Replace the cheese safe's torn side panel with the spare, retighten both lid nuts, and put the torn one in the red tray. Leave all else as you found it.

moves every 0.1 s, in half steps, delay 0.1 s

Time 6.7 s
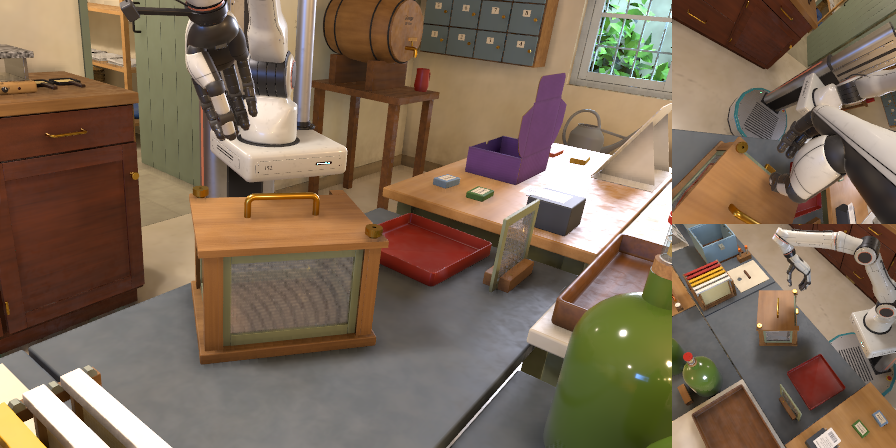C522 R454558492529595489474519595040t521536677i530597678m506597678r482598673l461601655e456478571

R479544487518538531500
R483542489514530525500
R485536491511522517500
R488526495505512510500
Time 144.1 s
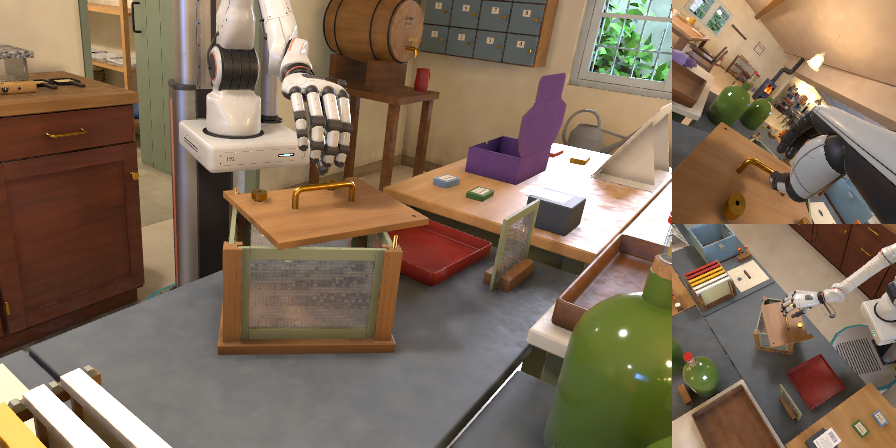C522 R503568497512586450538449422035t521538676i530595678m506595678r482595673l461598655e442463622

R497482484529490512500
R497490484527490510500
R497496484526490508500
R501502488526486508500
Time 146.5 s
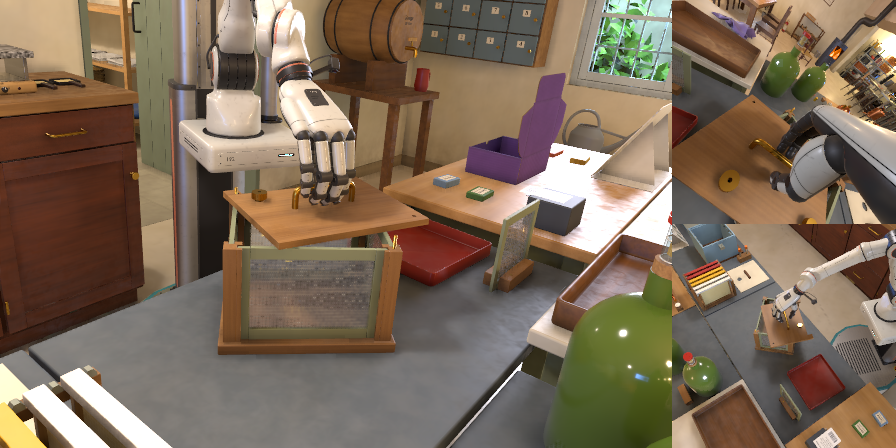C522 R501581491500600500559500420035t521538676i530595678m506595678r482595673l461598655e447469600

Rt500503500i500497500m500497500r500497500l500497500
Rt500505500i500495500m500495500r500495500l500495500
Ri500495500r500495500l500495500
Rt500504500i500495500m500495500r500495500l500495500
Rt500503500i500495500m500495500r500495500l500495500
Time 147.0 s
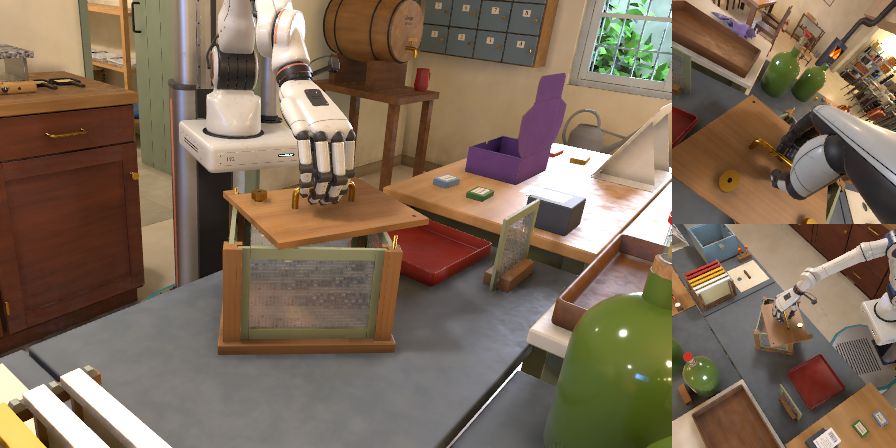C522 R501581491500600500559500420027t521542676i530590678m506590678r482591673l460594655e447469600

Rt500503500i500495500m500495500r500495500l501495500
Rt500503500i500494500m500495500r500495500l501495500
Rt500504500i500494500m500495500r500495500l500495500
Rt500504500i500494500m500495500r500494500l500495500
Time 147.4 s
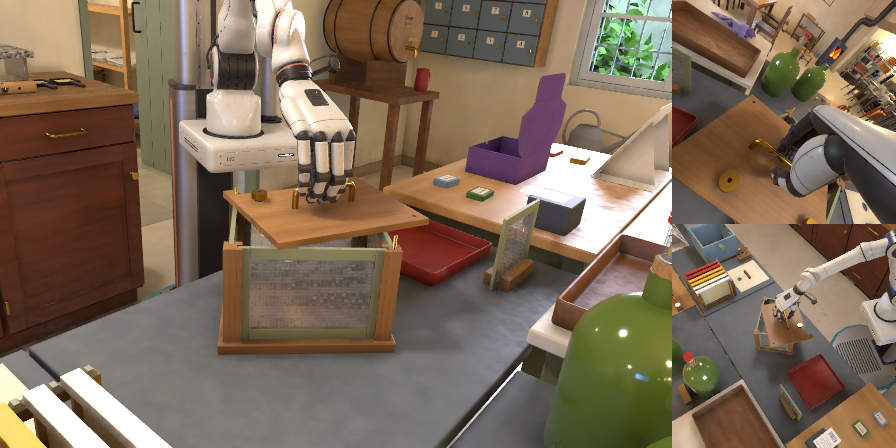C522 R501581491500600500559500420017t521546676i530584678m506584678r482585673l461587655e447469600

Rt500504500i500494500m500495500r500494500l500495500
Rt500504500i500494500m500495500r500494500l500495500
Rt500504500i500495500m500495500r500495500l500495500
Rt500504500i500498499m500495500l500496500
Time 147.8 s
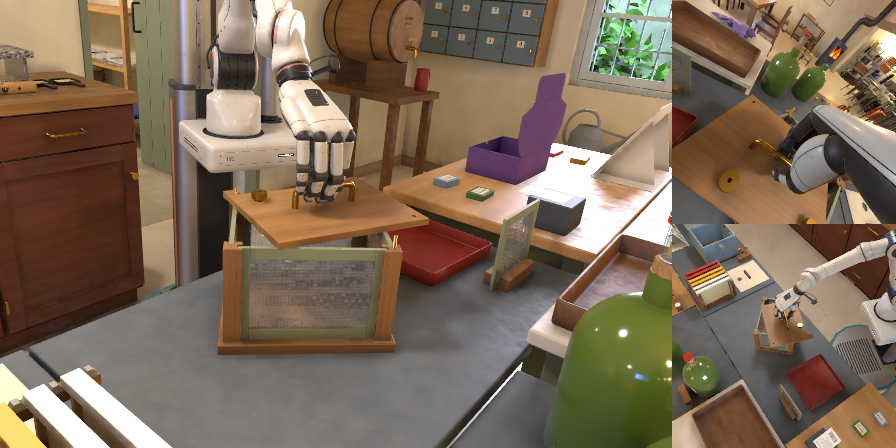C522 R501581491500600500559500420005t522551676i530577679m506578678r482577673l461581655e447469600

Rt500504500i500499499
R498496504t500504500
R498490502t500505500
R498482502t500503499i500496499m500499499r500498499l500496500
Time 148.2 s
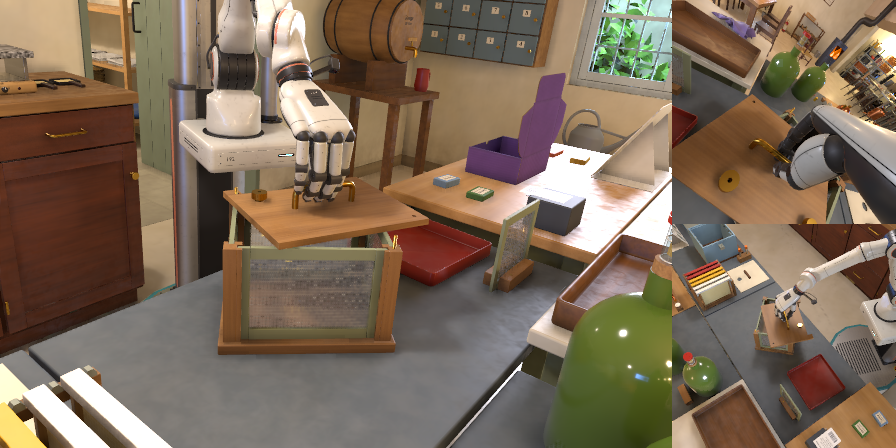C522 R501581491500600500559500420000t522555677i530577679m506573678r482575673l461577655e447469601

R500464502t501509496i499492497m500497498r501497498
R500450500t501517493i499488495m500495497r501496498
R500448500t501519493
R498456500r500499500
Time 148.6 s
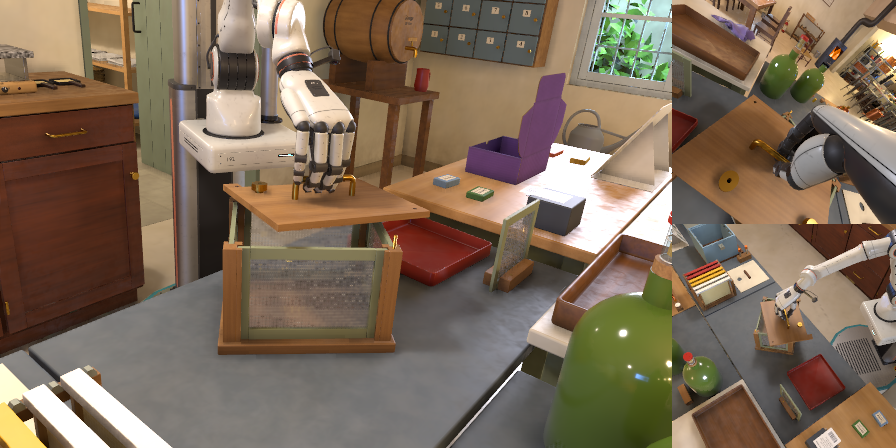C522 R501576492500600500559500420000t522556676i530576678m506572677r483574672l461573655e446468603

R502470500t502518494i499491497m500497499
R502482500r500498499
Ri499489496r500497499
hold
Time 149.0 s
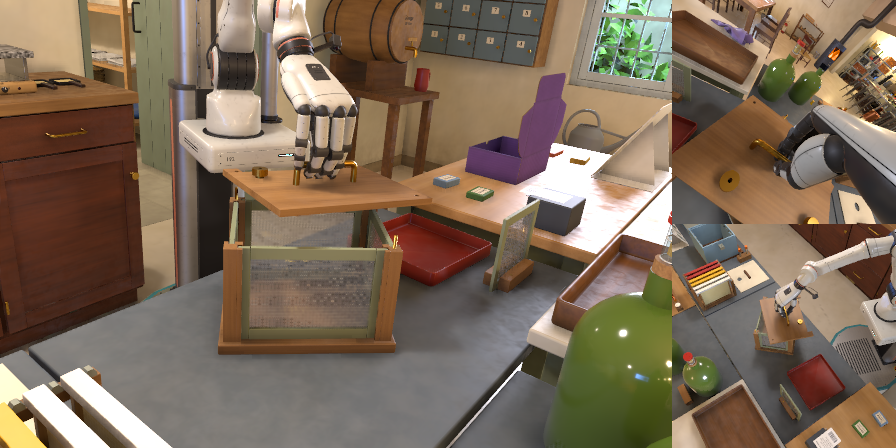C522 R501571492500600500559500420000t522558676i530577678m506572677r482574673l461573655e445467605

hold
hold
hold
R498492502
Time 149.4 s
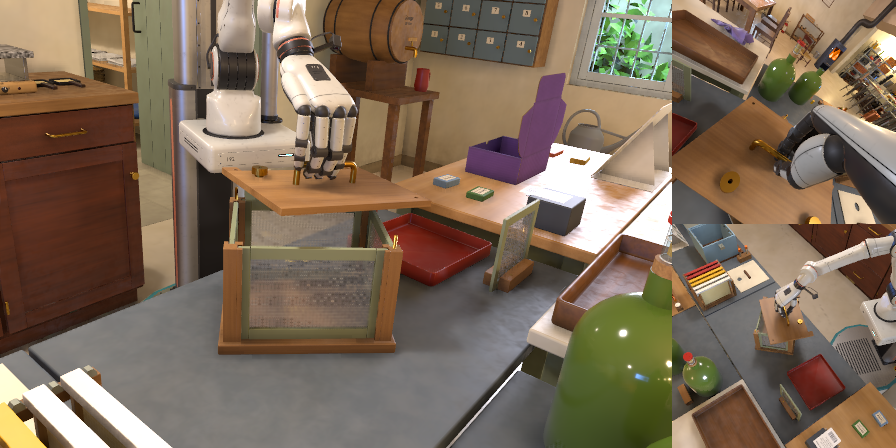C522 R501571492500600500559500420000t522558676i530577678m506571677r482573673l461573655e445468605

hold
hold
hold
R506494500
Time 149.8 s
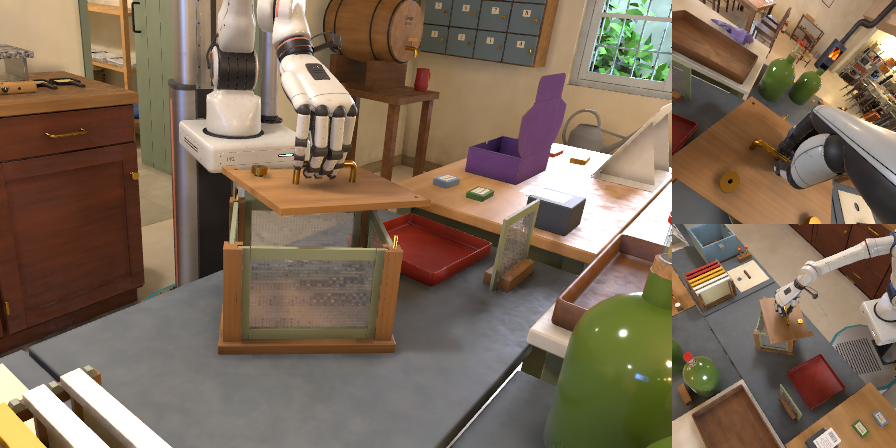C522 R501571492500600500559500420000t522558676i530577678m506571677r482573673l461573655e445467605

R516494499500502500500
R526496496500506498500
R532498496502512498500
R534500496504522498500
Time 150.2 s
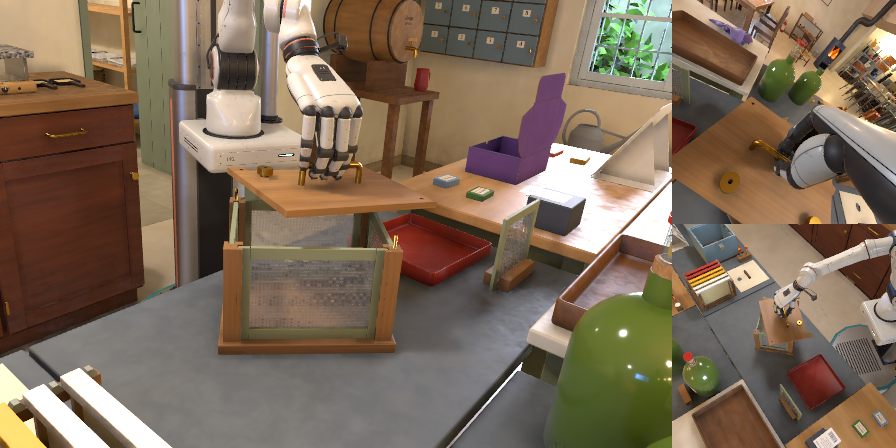C522 R504571491500600500558500418000t522558676i530577678m506571677r482573673l461573655e447468604

R534502496504528496500
R532502496504532496500
R530504496504534496500
R528506496502530496500
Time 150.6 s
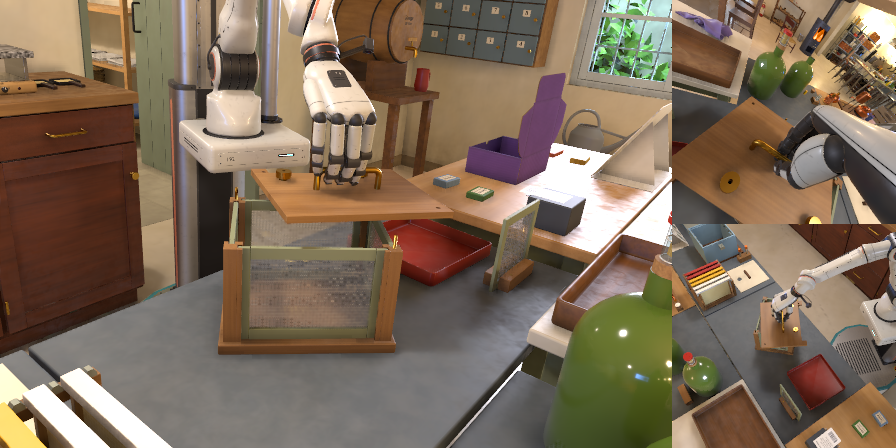C522 R512572490503600504540502409000t522558676i530577678m506571677r482573673l461573655e451470601

R522510497502526498500
R514518499502518498500
R508524501500510500500
R502522500
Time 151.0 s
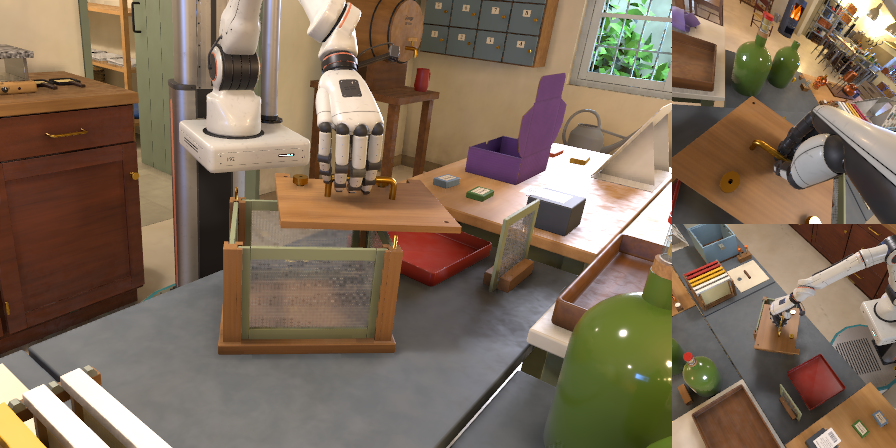C522 R518576489507600506522504403000t522558676i530577678m506571677r482573673l461573655e455472599

R500518502
R498510502t501515495i499487496
R498504502
hold
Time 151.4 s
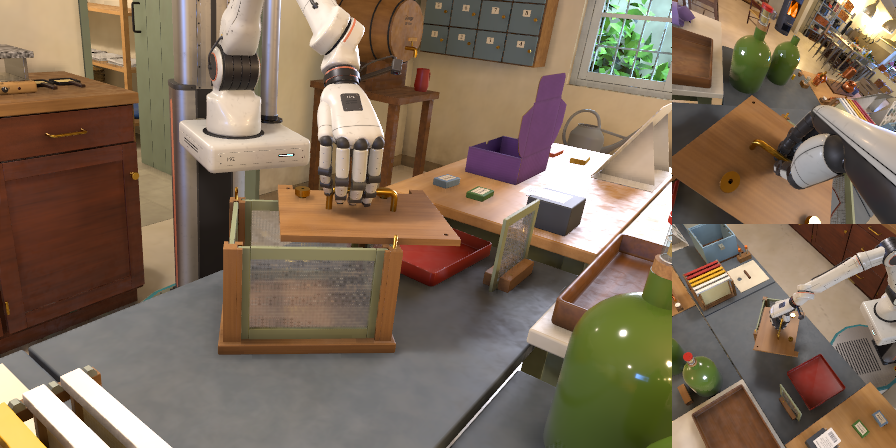C522 R518581489507600505521504402000t522558676i530576678m506571677r482573673l461573655e456473597

hold
hold
R498502502t500507498i499494498m500499500
Rt500499500i500500501m500501500r500501500
Ri500501500l500501500
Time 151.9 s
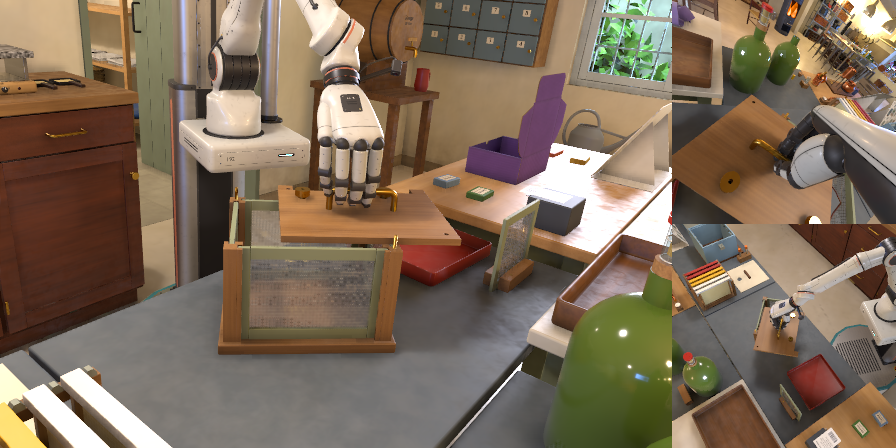C522 R518582489507600505520504402000t522558676i530576679m506570677r482572672l461573655e456473597

Rt500498500i500502499m500502500r500503500l500502500
Rt500498500i500502499m500503500r500503500l500503500
Rt500497500i500503500m500504500r500503500l500504500
R498498502t500491500i500509500m500512500r500511500l500511500
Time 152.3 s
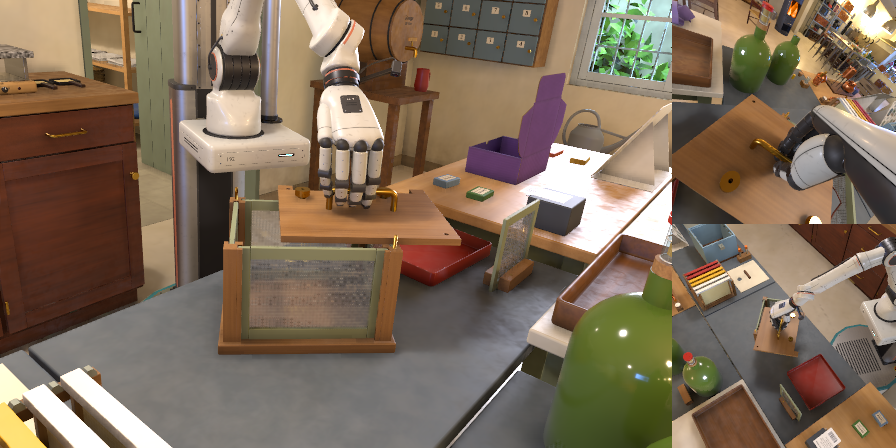C522 R518582489507600505521504402000t522556676i530578678m506573677r482575672l461575655e456473597

Rt500486501i500512500m500516501l500516500
Rt500489501r500512500
Rt500495501i500505500m500507501r500508500l500509500
Rt500499500
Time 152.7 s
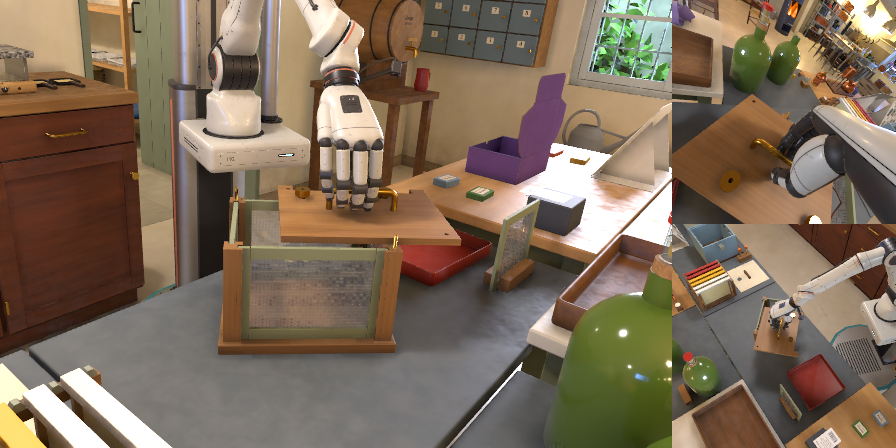C522 R518582489507600505521504402025t522543677i530590679m506588678r482587672l460590655e456473597

hold
hold
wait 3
R498494502
R498486502
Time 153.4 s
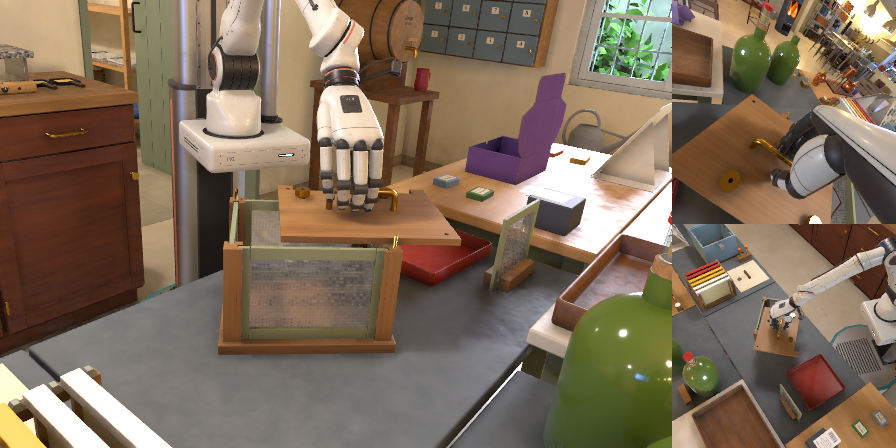C522 R518582489507600505521504402027t522542677i530591678m506590678r482592672l460594655e456473597

R496472500
R492458498500498500500
R486450495498494500500t500496500i500504500m500504500r500504500l501504500
R478448495498486502500
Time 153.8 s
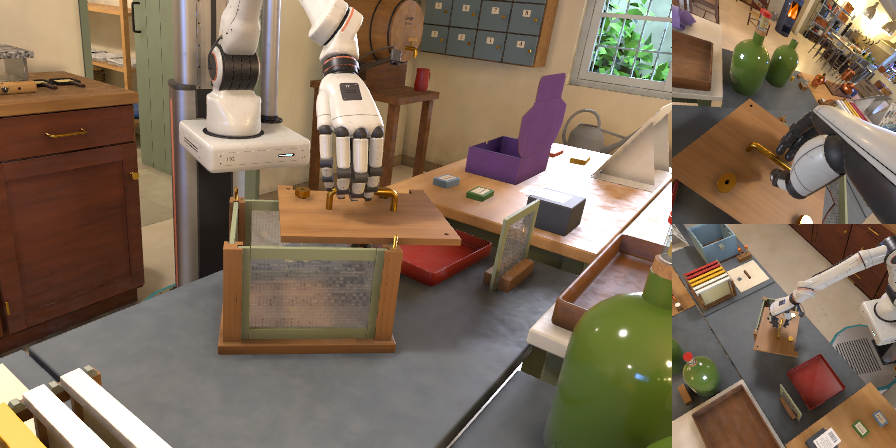C522 R517575488507600505522503402027t522542677i530591678m506591678r482592672l460594655e455472599

R470458492496478504500
R465472490494472506500l500501500
R461486490492470505500
R460490492492468505500
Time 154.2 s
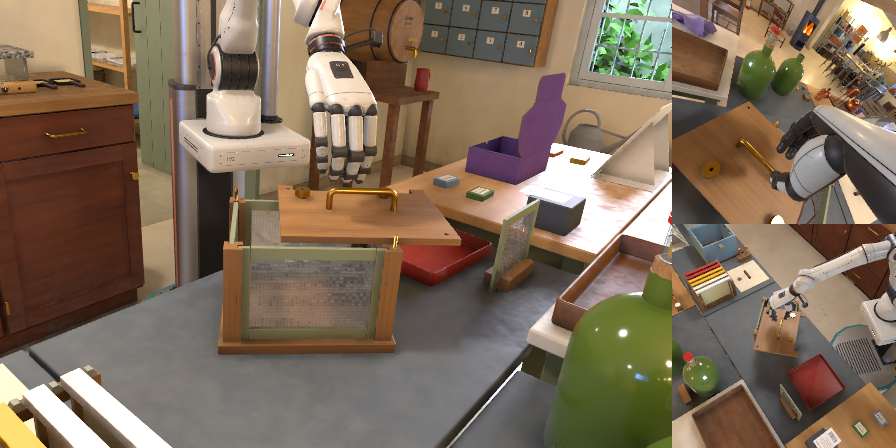C522 R511568486502600501539501408035t522539677i530595679m506594678r482596672l461598655e451470601

R462496492494468506500
R462498492494468506500
R462500492494468506500
R462500492492468505500
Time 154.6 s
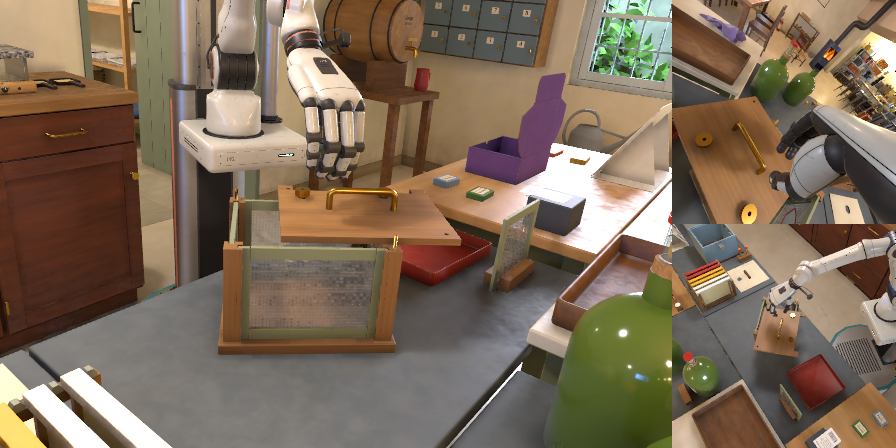C522 R502567484497600496560498420035t522539677i530595679m506594678r482596672l461598655e447469601

R460502492492466505500
R458504491492464507500
R457504489492464507500
R455506489492462507500
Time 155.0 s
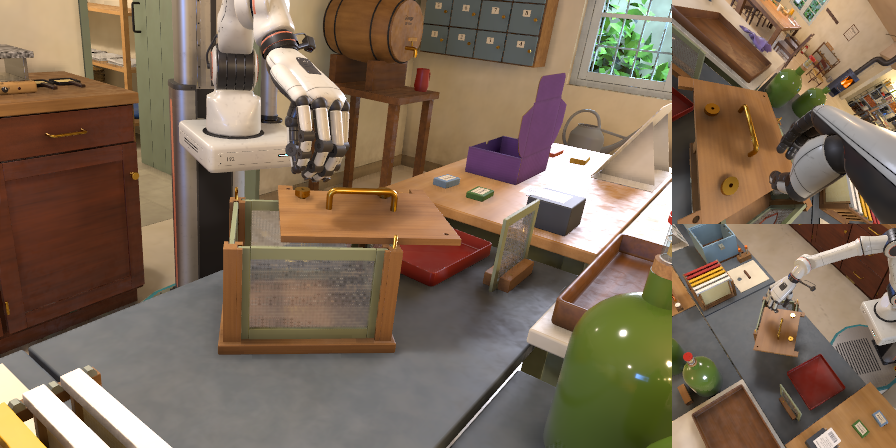C522 R494568481494599488579498439035t522539677i530595679m506594678r482596672l461598655e444470599

R450508491490458507500
R446512491489456509500
R443514488489452509500
R443518488489450509500
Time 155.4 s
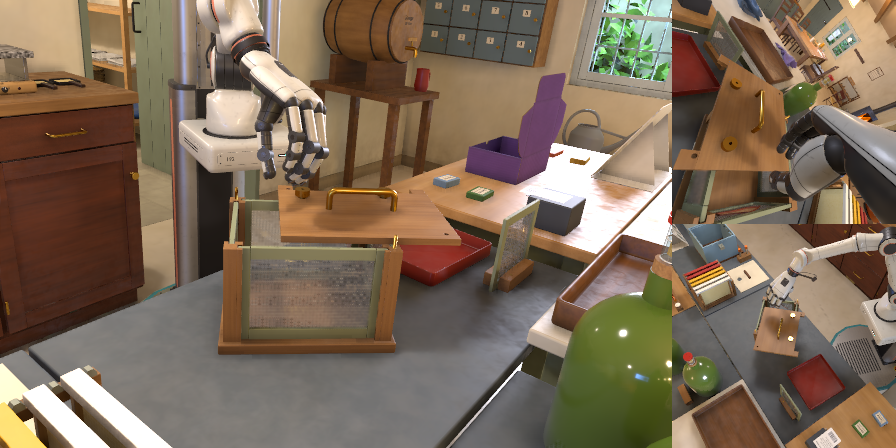C522 R483570478492597477595500468035t522539677i530595679m506594678r482596672l461598655e441472594

R443522488487450511500
R443526488487450511500
R446530491489454511500
R454534491491460509500
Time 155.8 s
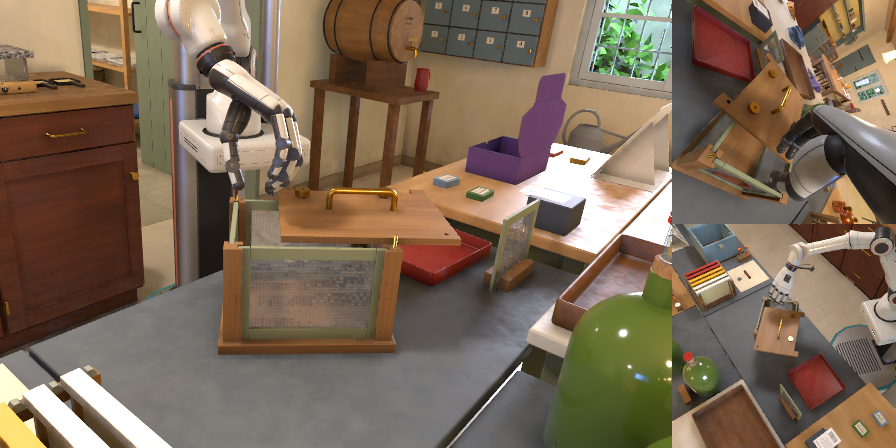C522 R471575474496594465600506505035t522539677i530595679m506594678r482596672l461598655e437476587

R468530496494470508500
R480522499498484506500
R490512499500492504500
hold
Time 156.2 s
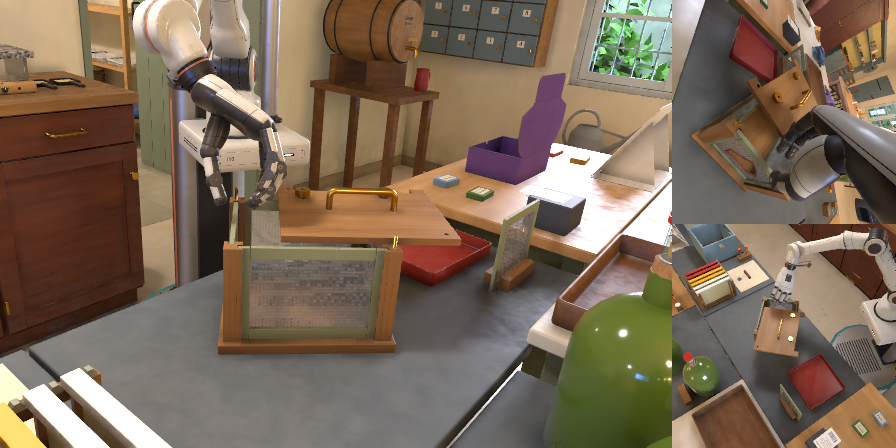C522 R465581473499592461596511524035t522539677i530595679m506594678r482596672l461598655e434480581

R498498502
hold
hold
R498508502
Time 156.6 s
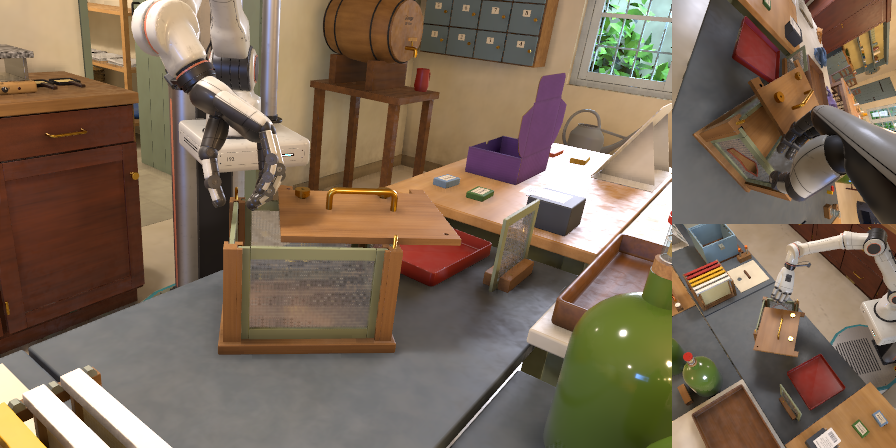C522 R464582472499592461596512525035t522539677i530595679m506594678r482596672l461598655e434481580

R498518504
R496532506
R496538506
R496538506
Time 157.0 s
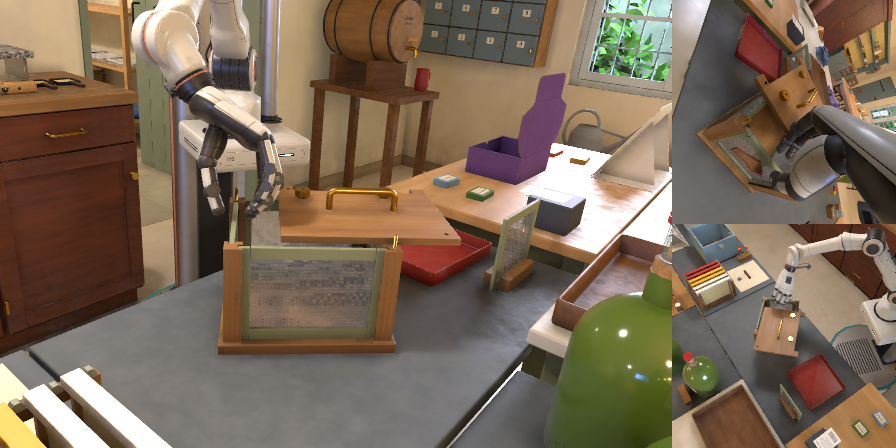C522 R464587473499592461596512525035t522539677i530595679m506594678r482596672l461598655e434481579

R498532504
R500522502
R500514502
R500506502
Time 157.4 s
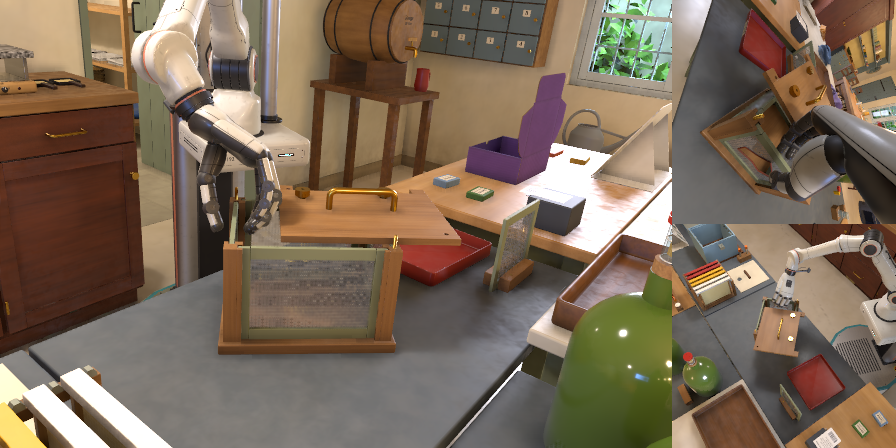C522 R463593473499592461596512525035t522539677i530595679m506594678r482596672l461598655e434483577

hold
hold
Rt500503500i500495500m500497500r500498500l500497500
Rt500505500i500493500m500494500r500496500l500495500
Rt500505500i500493500r500496500l500495500
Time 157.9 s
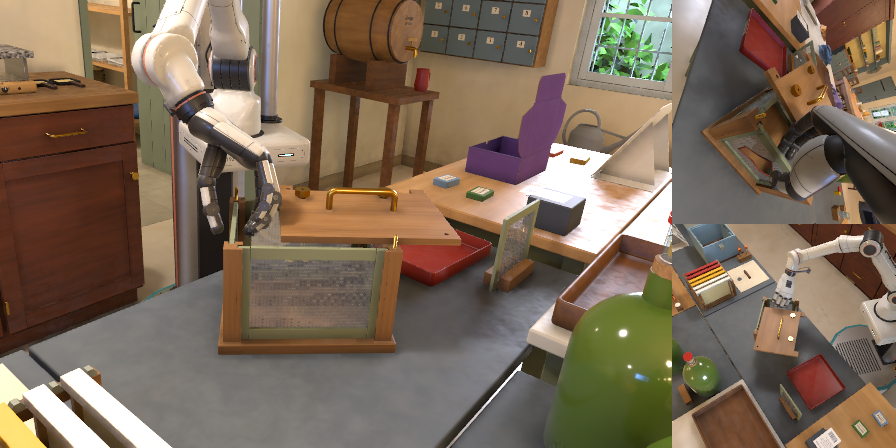C522 R463594473499592461596512525031t522540677i530592679m506593678r482595672l461597655e434484577

Rt500504500i500493500m500494500r500496500l500495500
Rt500504500i500493500m500494500r500496500l500495500
Rt500504500i500493500m500494500r500496500l500495500
Rt499504500i500493499m500494499r500496500l500495500
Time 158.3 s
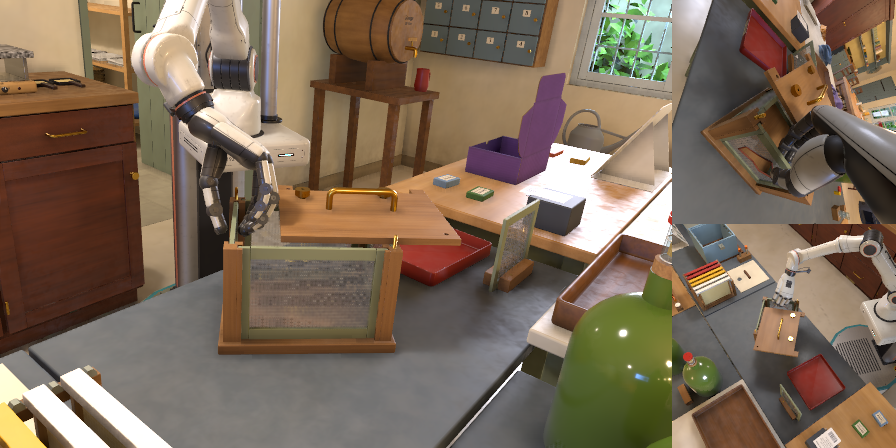C522 R463594473499592461596512525017t522546677i530583679m506585678r482589672l461590655e434484577

Rt499504500i500493499m500494500r500496500l500495500
Rt500504500i500498499m500495500r500496500l500495500
Rt500505500m500495500r500496500l500495500
Rt500505500m500495500r500496500l500495500
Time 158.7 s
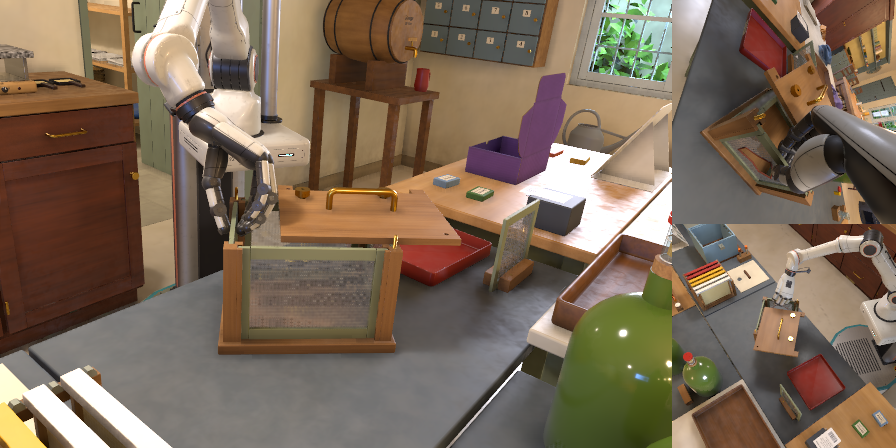C522 R464594473499592461596512525007t521551677i530580679m506578678r482584672l461583655e434484577

Rt500501500i500498500m500499500r500494500l500493500
Rt501511496i499491497m500497498r500490500
R500500502t502522491i499485495m501494496
Rt503530488i499482493m501492495
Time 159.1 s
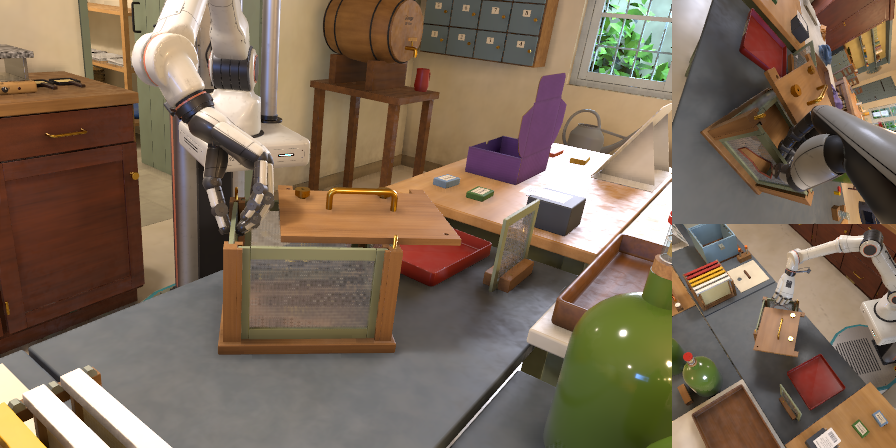C522 R463594473499592461596512525003t521553676i530579678m506576678r482575673l461576655e434484577

Rt503528489
Rt503528489i498482493m500491496r500499500l500499500
Rr501496498
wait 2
R496498502500498500500
R494498500500496500500
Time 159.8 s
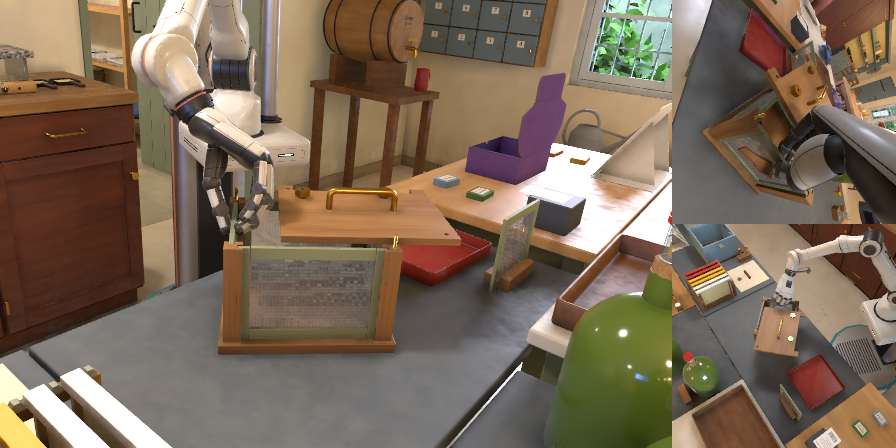C522 R463594473499592461596511525002t522554676i530579678m505576678r483572672l461575655e434484577

R486498495498496502500r500498499
R481498491498496502500
R475498486498494500500
R475498486500494500500
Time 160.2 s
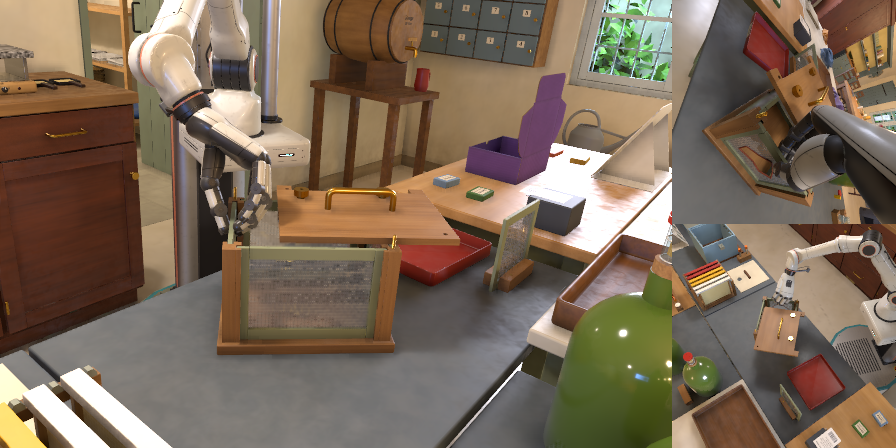C522 R462594472500592461595512528002t522555676i530580679m505576678r482572672l461575655e433485576

R473498486500494502500t502527489i499480492
R473498486498494502500
R473498488498494502500
R475498488498494502500
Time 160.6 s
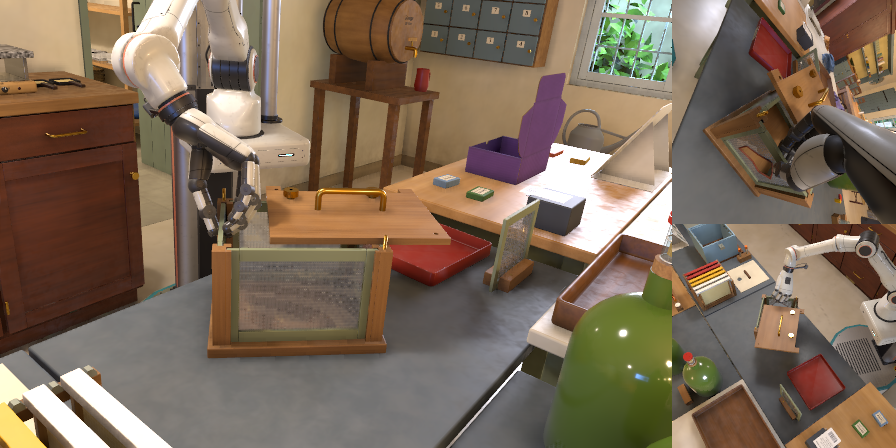C522 R458594470503592462594511533002t522555676i530580679m505576678r482571671l461575655e431488573

R475498486498492502500
R475498488
R481498491500496502500t501526489i498479491r500500501
R486498493500496502500
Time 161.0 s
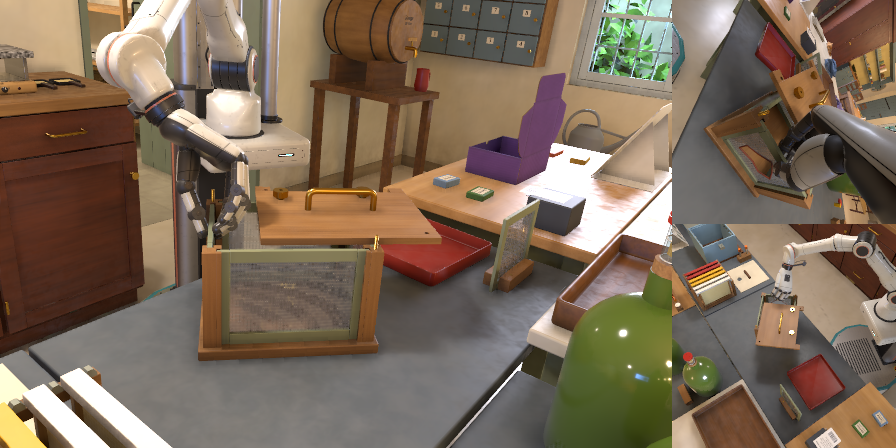C522 R454594467504592462592511537002t522555676i530581679m505576678r482570671l461575655e429491570

hold
R494498498498498502500i498478491r500498499
hold
hold
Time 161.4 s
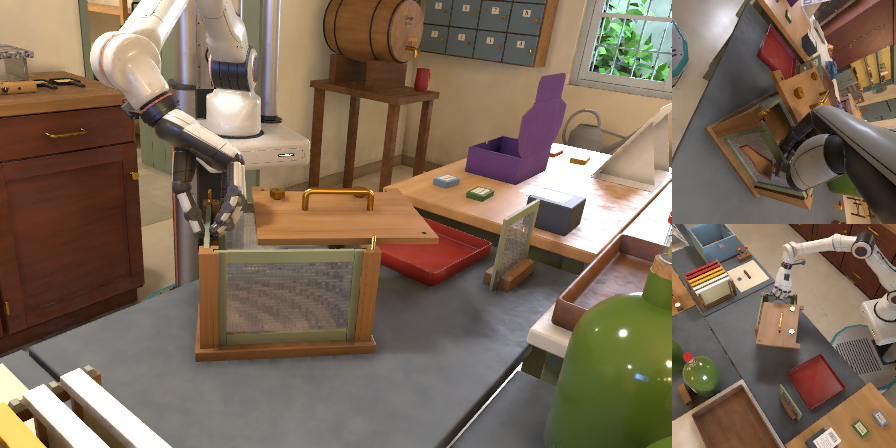C522 R453594467505592462591511539001t522556675i530581679m505576678r482571672l461575655e429492569

R496496500498504502500
R498494500498506500500
R500490502498510500500
R502482502498512502500
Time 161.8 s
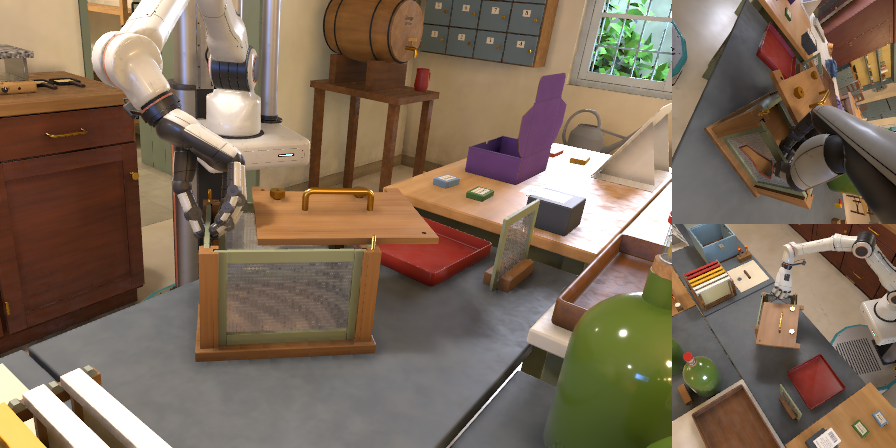C522 R453594467504592462592511537002t522555676i529581678m505576678r482570672l461575655e429491570

R502464502498508502500
R500446502500506500500
R500430502
R500416500
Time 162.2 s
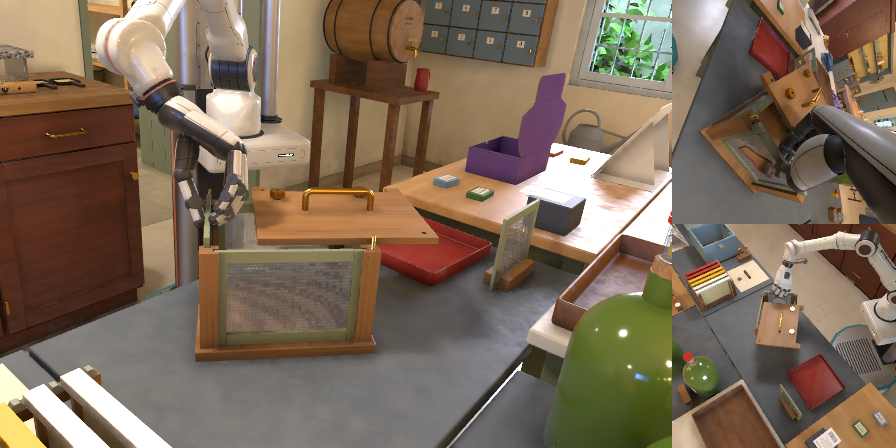C522 R453588467501592461594512531002t521555676i529579678m505576678r482571672l461575655e429487573

R500408502
R500404502t501527489i499481492
R500404502500500500500
R500406500
